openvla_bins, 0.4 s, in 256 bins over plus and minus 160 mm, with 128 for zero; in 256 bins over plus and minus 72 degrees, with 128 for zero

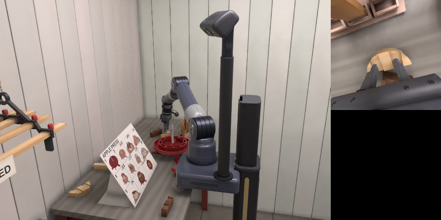R 7 142 2064, -3 94 33, -29 31 -90, 40. Base. Camera 817, -3 -95 -31

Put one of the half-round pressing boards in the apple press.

131 139 130 128 128 128 94 128 128 128
